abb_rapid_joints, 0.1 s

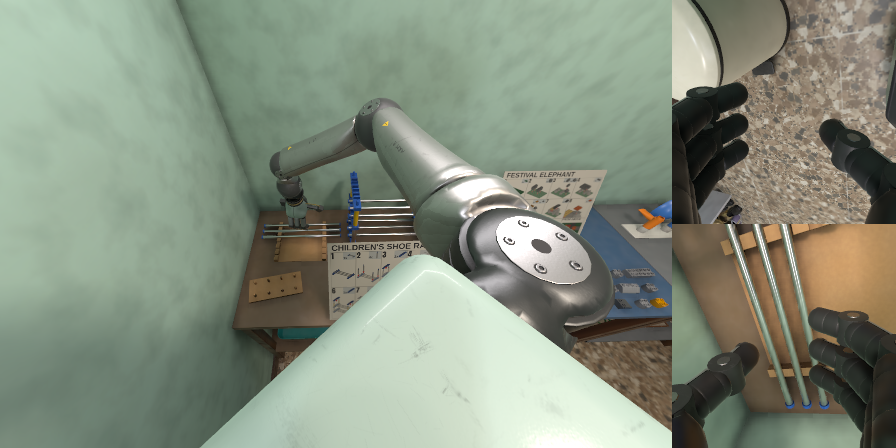R joints 88 33 -123 75 -58 -7 4, 623 -325 932, 15 -18 -97, -62 75 -24, 34, tips 0 -27 144, 23 25 146, 0 25 147, -23 25 146. L joints -8 12 -124 25 -12 -21 -107, -193 316 524, -32 25 -91, 50 -77 -39, 50, tips 0 34 145, 23 -33 147, 0 -33 147, -23 -33 147. Torso joints 896. Base. Head -41 52. Camera 110 -50 1616, 46 -41 -78, -66 -75 0
T_ROB_R: MoveAbsJ [88.2,33.1,-122.6,74.7,-57.8,-6.8,4.4], vmax, fine, tool0;
T_ROB_R: g_MoveTo 34.4;
T_ROB_R: Set_thumb [0.0,-26.9,144.3];
T_ROB_R: Set_index [23.0,25.3,146.4];
T_ROB_R: Set_middle [0.0,25.2,146.6];
T_ROB_R: Set_ring [-23.0,25.2,146.3];
T_ROB_L: MoveAbsJ [-7.5,11.5,-123.6,24.8,-12.3,-20.8,-107.3], vmax, fine, tool0;
T_ROB_L: g_MoveTo 49.8;
T_ROB_L: Set_thumb [0.0,34.5,144.8];
T_ROB_L: Set_index [23.0,-33.1,146.6];
T_ROB_L: Set_middle [0.0,-33.1,146.6];
T_ROB_L: Set_ring [-23.0,-33.1,146.6];
Set_torso [896.1];
Set_base [0.0,0.0,0.0];
Set_head [-41.3,51.6];

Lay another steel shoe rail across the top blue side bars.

T_ROB_R: MoveAbsJ [82.9,30.3,-123.5,70.9,-51.5,-9.8,-1.9], vmax, fine, tool0;
T_ROB_R: g_MoveTo 34.1;
T_ROB_R: Set_thumb [0.0,-26.3,144.3];
T_ROB_R: Set_index [23.0,25.0,146.3];
T_ROB_R: Set_middle [0.0,24.9,146.5];
T_ROB_R: Set_ring [-23.0,24.8,146.2];
T_ROB_L: MoveAbsJ [-7.4,11.8,-123.6,25.5,-12.3,-21.1,-107.2], vmax, fine, tool0;
T_ROB_L: g_MoveTo 50.0;
T_ROB_L: Set_thumb [0.0,34.8,144.9];
T_ROB_L: Set_index [23.0,-33.3,146.7];
T_ROB_L: Set_middle [0.0,-33.3,146.7];
T_ROB_L: Set_ring [-23.0,-33.3,146.7];
